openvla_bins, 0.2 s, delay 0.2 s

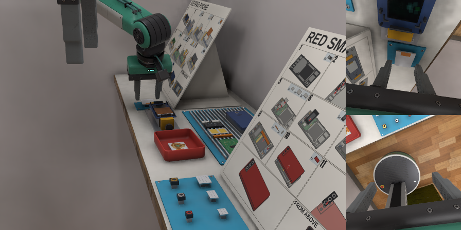R -124 -96 577, 0 94 33, 2 33 -94, 110. L -70 -57 1137, -10 69 71, -98 7 -20, 44. Camera 356, 0 -94 -33

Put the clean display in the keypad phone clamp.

128 128 128 128 128 128 255 129 128 127 128 128 128 102
